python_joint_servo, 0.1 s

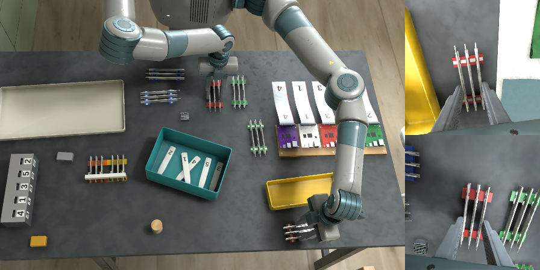R joints 110 -13 -103 123 -92 70 -59, 328 152 24, 17 4 -98, -24 97 0, 38. L joints 95 46 -103 47 -72 82 110, 748 513 24, 6 -16 -98, 94 35 0, 38. Torso joints 569. Base. Camera 1138 202 1349, -44 -4 -90, -20 98 6
right.servo_j([1.918, -0.223, -1.799, 2.139, -1.602, 1.225, -1.025])
right.gripper.move(0.038)
left.servo_j([1.653, 0.799, -1.790, 0.821, -1.255, 1.428, 1.919])
left.gripper.move(0.038)
torso.move(0.569)
base.move(0.000, 0.000, 0.000)

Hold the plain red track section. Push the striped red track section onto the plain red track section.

right.servo_j([1.936, -0.214, -1.773, 2.140, -1.574, 1.235, -1.038])
right.gripper.move(0.000)
left.servo_j([1.676, 0.799, -1.788, 0.821, -1.256, 1.452, 1.923])
left.gripper.move(0.028)
